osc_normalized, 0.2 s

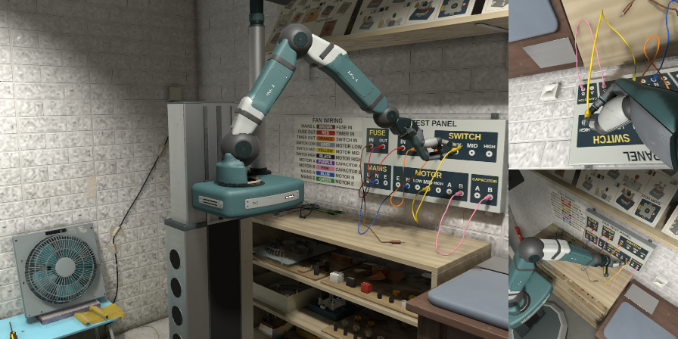R 415 558 323, 75 66 2, -29 36 -88, 0, tips 14 36 124, 16 57 125, 7 45 63. Base. Camera 1079 -827 457, -75 65 -14, 65 76 -1

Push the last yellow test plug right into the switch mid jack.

[-0.035, 0.125, 0.020, -0.197, -0.017, 0.103, 1.00, 0.000, 0.000, 0.000, 0.000, 0.000, 0.000, 0.000, 0.000, 0.000, 0.000, 0.000, 0.000]
